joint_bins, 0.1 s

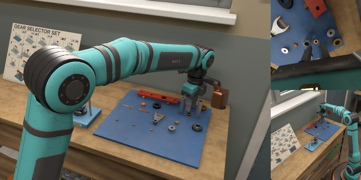R joints 42 15 90 0 75 87, 612 -504 57, 1 0 -100, 77 -63 0, 29. Base. Camera -205 -327 619, 85 6 -52, 9 -100 3

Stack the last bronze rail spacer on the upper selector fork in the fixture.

127 129 129 126 127 129 68 128 128 128
